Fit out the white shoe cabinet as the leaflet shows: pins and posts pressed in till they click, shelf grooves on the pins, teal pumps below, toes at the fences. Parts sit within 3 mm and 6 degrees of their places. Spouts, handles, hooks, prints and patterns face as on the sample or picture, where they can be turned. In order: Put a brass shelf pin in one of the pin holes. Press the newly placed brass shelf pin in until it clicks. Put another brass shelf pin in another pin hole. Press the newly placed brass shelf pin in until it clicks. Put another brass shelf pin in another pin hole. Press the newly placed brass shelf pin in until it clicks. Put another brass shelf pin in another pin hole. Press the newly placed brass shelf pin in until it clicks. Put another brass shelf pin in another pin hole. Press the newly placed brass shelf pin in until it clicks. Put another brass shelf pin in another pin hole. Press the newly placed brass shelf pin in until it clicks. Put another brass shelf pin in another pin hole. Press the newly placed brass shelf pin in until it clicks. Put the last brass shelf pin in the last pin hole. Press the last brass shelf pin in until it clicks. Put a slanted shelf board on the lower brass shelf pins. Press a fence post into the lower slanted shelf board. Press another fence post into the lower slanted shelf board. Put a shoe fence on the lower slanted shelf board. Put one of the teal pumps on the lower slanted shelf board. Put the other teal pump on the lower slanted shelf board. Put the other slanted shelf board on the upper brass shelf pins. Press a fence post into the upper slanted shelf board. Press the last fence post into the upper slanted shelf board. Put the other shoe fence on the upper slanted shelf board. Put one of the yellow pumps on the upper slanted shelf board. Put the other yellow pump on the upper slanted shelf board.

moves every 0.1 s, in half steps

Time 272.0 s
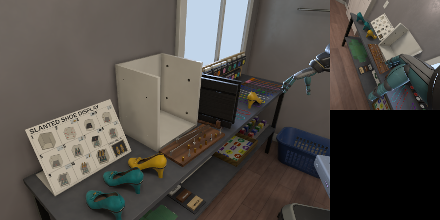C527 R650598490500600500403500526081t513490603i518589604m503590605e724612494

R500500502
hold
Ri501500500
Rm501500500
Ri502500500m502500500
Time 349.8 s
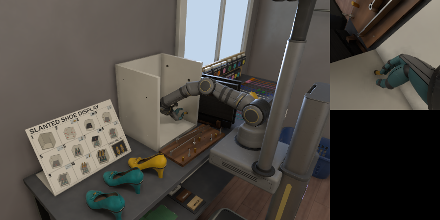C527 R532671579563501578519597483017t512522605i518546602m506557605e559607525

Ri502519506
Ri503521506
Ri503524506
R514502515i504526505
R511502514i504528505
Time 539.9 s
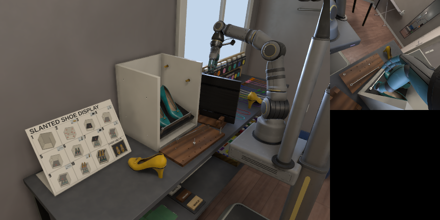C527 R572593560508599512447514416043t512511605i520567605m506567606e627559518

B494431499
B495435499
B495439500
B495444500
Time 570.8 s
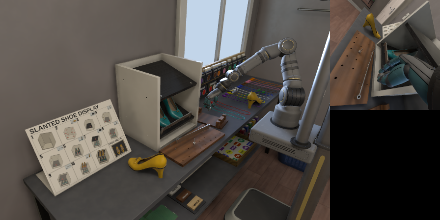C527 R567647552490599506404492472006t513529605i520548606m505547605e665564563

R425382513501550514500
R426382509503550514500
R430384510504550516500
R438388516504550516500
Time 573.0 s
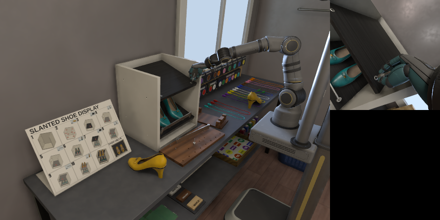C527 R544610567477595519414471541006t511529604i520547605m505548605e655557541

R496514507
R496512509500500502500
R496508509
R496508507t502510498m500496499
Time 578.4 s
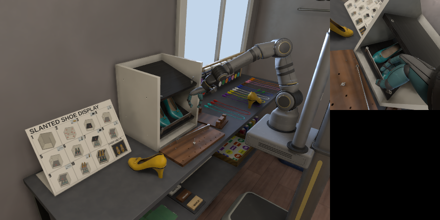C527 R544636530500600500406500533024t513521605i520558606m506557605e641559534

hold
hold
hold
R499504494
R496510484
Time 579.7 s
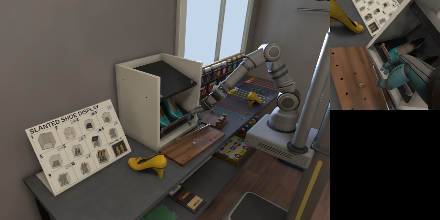C527 R543660518500600500406500533024t513521605i520558606m506557605e629564533

R520598487
R516576496
R508556500
R504542501
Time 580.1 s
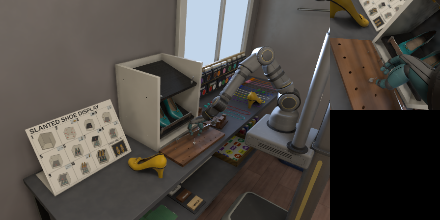C527 R545672517500600500405500533024t513521605i520558606m506557605e622569533

R502526501
hold
hold
hold
hold
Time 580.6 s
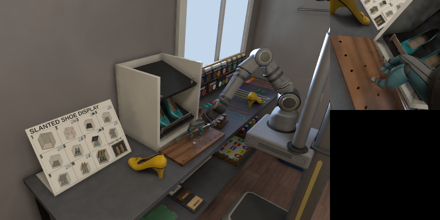C527 R546675517500600500406500533024t513521605i520558606m506557605e620571533

R500508502
R499516502
R499528504
R499534504
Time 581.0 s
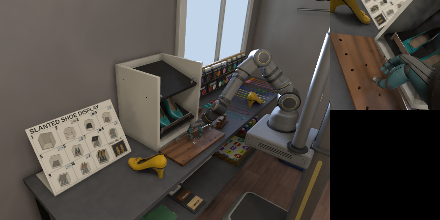C527 R545677517500600500405500533024t513521605i520558606m506557605e619572534

R501538504
R500540502
R500536502
R500530502
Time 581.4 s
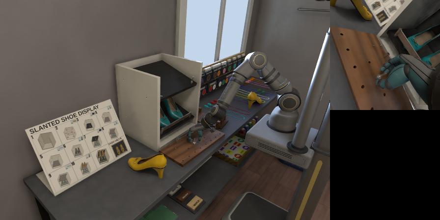C527 R545683517500600500405500533024t513521605i520558606m506557605e615575535

R500524502
R500518502
hold
hold
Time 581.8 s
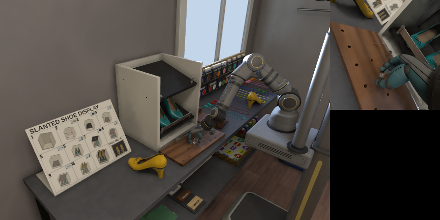C527 R545686517500600500406500533024t513521605i520558606m506557605e614578535

hold
Rt500504500i500495499m500498500
Rt500506500i500493499m500495500
Ri500494500
Rt500505500i500496500m500495500
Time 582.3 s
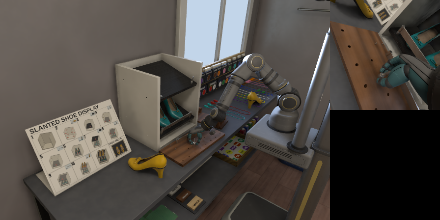C527 R545686517500600500406500533015t513525605i520552605m506553605e613578535

Rt500505500i500495500m500495500
Rt500505500i500495500m500495500
Rt499500500m500495500
Rt500504498i499499499m500499499
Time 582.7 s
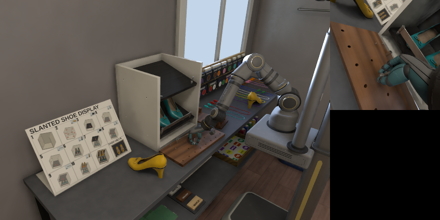C527 R545686517500600500406500533009t513528605i520548606m506549606e613578535

Rt501508497i499498498m499498498
Rt501513496i499497498m499497498
Rt501511497i499495499
hold
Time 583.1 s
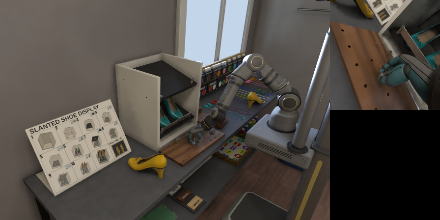C527 R545686517500600500405500533007t513530604i520549605m505549605e613578535

Rt501508497i499494498
hold
hold
R502490501
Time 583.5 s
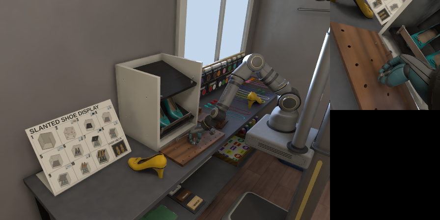C527 R545686517500600500405500533007t513530604i520549605m505549605e613578535

R502478501
R500464500
R496452501500500502500
R485434499
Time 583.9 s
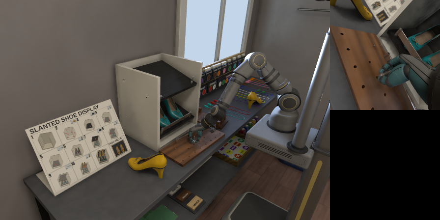C527 R545682517500600500405500533007t513530604i520549605m505549605e616575535

R473416498503502503500
R455396494505504505500
R441382493508506506500
R432374489510506506500
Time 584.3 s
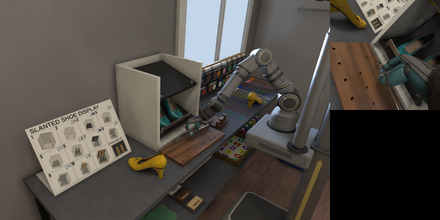C527 R539668516498600503406497534007t513530604i520549605m505549605e620570532

R428370490510506508500
R428368490508506508500
R430364490508506508500
R434362489506508507500
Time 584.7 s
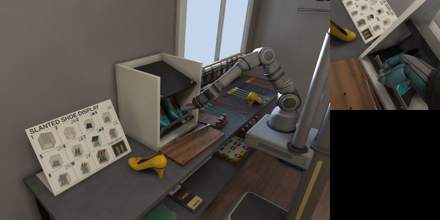C527 R528648515494599508408491537007t513530604i520549605m505549605e622569530

R436362488508510506500
R435364493508510508500
R434366499511510512500e469524483
R430372508511508514500e465530483
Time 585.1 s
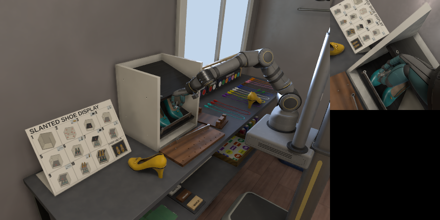C527 R517627513490599513410486541007t513530604i520549605m505549605e619571528

R430380516510506518500
R435398521508502519500
R441420522508500517500
R454452521505500513500
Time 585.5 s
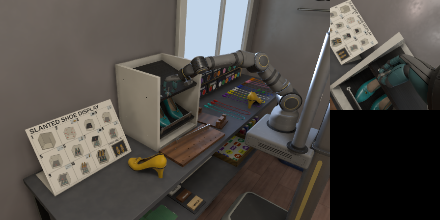C527 R507610515482597518412476542007t513530604i520549605m505549605e613576525

R465482518504500509500
R476504514
R486512511
R494510508
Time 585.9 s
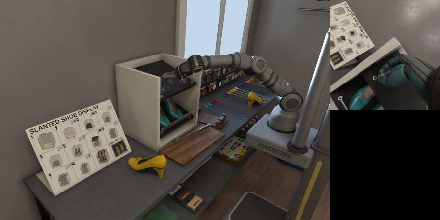C527 R502609518479596519413472542007t513530604i520549605m505549605e610579524

Rt500508498m500496498
hold
R500500502
hold
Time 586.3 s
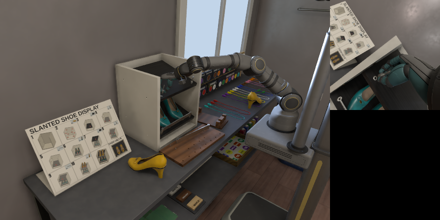C527 R501609518478596519413472542007t512529604i520548605m505549605e610579524

hold
R500504502500500502500
R500508502
R500512502499500502500
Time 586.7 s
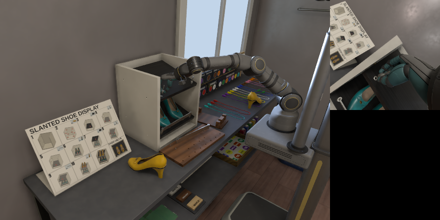C527 R501610518478596520414471542007t512529604i520548605m505549605e610579524

R500514502499500502500
R499512504
R497508507
R498506509
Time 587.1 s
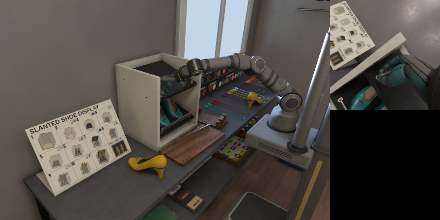C527 R501612518477595519414471542007t512529604i520548605m505549605e610579525

R498506509
R497508507
R499510504
hold
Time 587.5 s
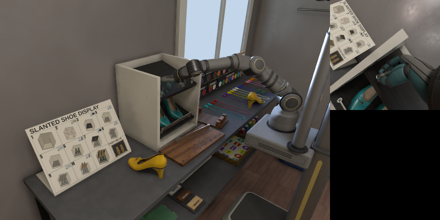C527 R500613519477595519414471542007t512529604i520548605m505549605e610579525

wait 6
R502498501
hold
hold
hold
R501504504t502511497i498493498m500495498
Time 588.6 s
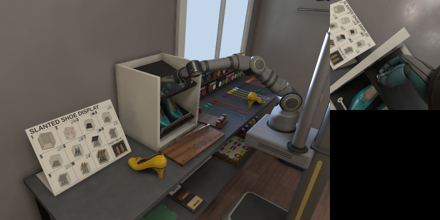C527 R500614519477595519414471542007t512529604i520548605m505549605e610579525

R501508504t502512496i498492497
R499512506
R499512506
R501512504
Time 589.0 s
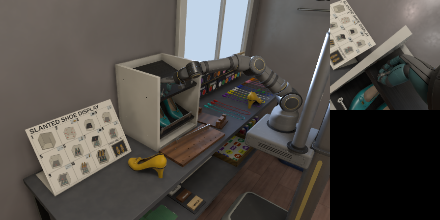C527 R500615519477595519414470542006t513530604i520548605m505549605e610579525

R499512504
R499512504500500500500
hold
hold
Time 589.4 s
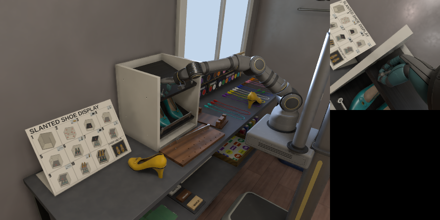C527 R500615519476595519414470542006t513530604i520549605m505549605e610579525

hold
hold
R501504504t501508497i499494498
R500502502t500503499i500498499m500498499
R500500502t500499500i500501500m500501500
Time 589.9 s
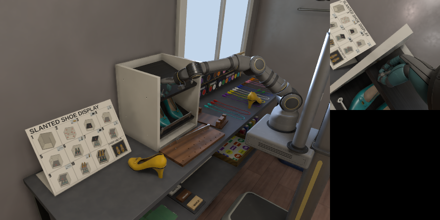C527 R500616519476595519414470542007t513529604i520549605m505549605e610579525

Rt500499500i500501500m500502500
R504492499t500498500i500502500m500502500
R506480499t500498500i500503500m500503500
R509466496t500494500i500506500m500506500
R515452492t500497500i500503500m500503500
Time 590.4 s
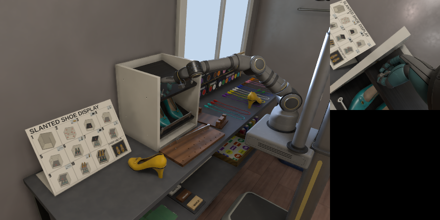C527 R501614519477595519414470542014t512526604i520553605m505553605e611579525

R529442493498504499500
R546442495495508497500
R572474508492518492500
R593520521489524488500
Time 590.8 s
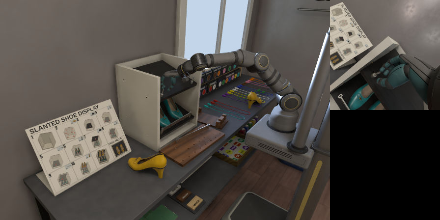C527 R506606518478596518415472545018t512525604i520555605m505555605e615574525

R602568532489528486500
R599598537489526488500e557458524
R588618535489522488500
R580628533489518490500t500499500
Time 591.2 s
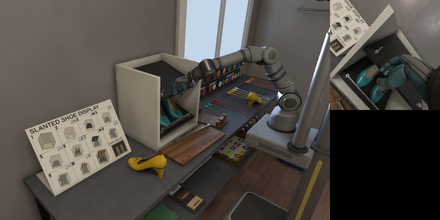C527 R521618523486598515421480558018t512525604i520554605m505555605e624567528

R572634535489516490500
R566636538489516490500
R562634547488518491500
R558632556488520491500
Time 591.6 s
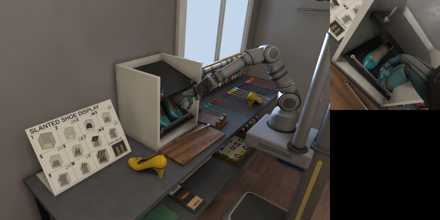C527 R532639528492599510425487565018t512524604i520554605m505555605e626565530

R560628564486522491500
R562624564486522491500
R560616556486520493500
R557606544488516494500
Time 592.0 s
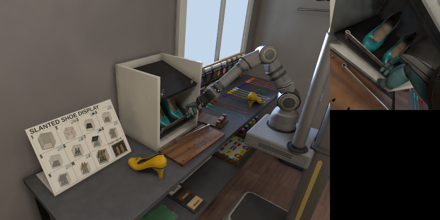C527 R541659537497600504433496574018t512524604i520554605m505555605e624567533

R544590531493510496500
R531572519495506497500
R519554510e478520513
R509540504
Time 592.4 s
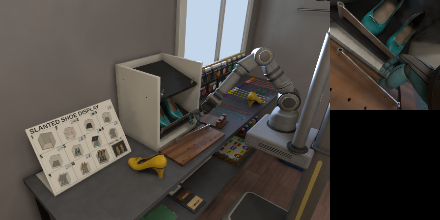C527 R547671541499600500437499577018t512524604i520554605m505555605e621570535

R505526503
hold
hold
hold
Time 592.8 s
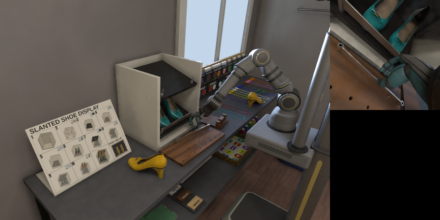C527 R547675541500600500437500577018t512524604i520554605m505555605e620572536

hold
R499508502
R499518502
R499530502500502498500
R499536502
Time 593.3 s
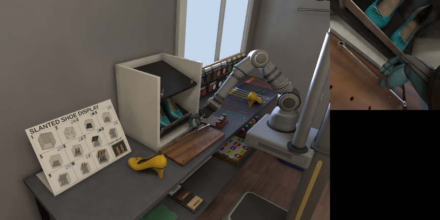C527 R547678541500600500437500578018t512524604i520554605m505555605e618573536

R499536502
R500532502
R500526500
R502520501
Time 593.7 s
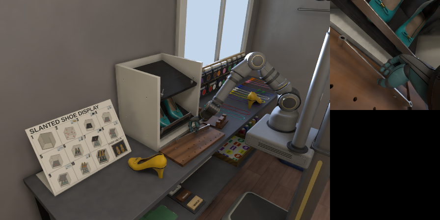C527 R547683541501600500437500578018t512524604i520554605m505555605e615576536

R500512502
hold
hold
Rt500502500i500498500m500498500
Rt500504500i500495500m500496500
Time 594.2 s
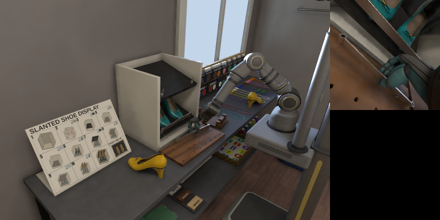C527 R547684541500600500437500578018t512524604i520554605m505554605e614577536

hold
Rt500503500i500495500m500496500
Rt500503500i500495500m500496500
Rt500503500i500495500m500496500
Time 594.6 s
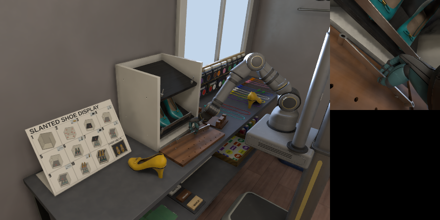C527 R547684541500600500437500578008t513528604i520548605m505549605e614577536

Rt500503500i500495500m500496500
Rt500503501i499495500m500496501
Rt500504500m500496500
Rt500501500m500499500
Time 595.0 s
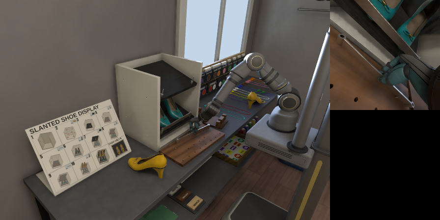C527 R547684541500600500437500578002t513530605i520544606m505545606e614577536

Rt501506497i499495498m500498498
Rt501512495i498493497m500496497
Rt502517493i498492496m500494496
Rm500495497
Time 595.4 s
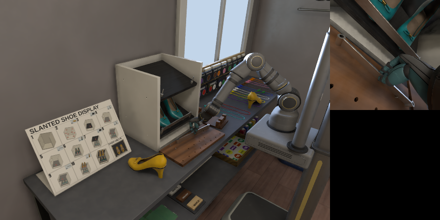C527 R547684541501600500437500578000t513532604i520543606m505544604e614577536

Ri498491496m499494497
hold
Ri497492497
hold
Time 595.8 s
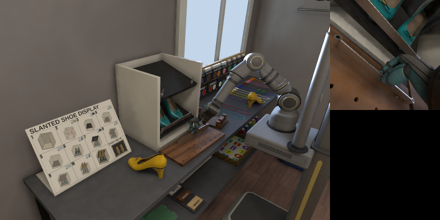C527 R547684541501600500437500578000t512532604i521543605m505545604e614577536

hold
R502490501
R502480501
R500466502
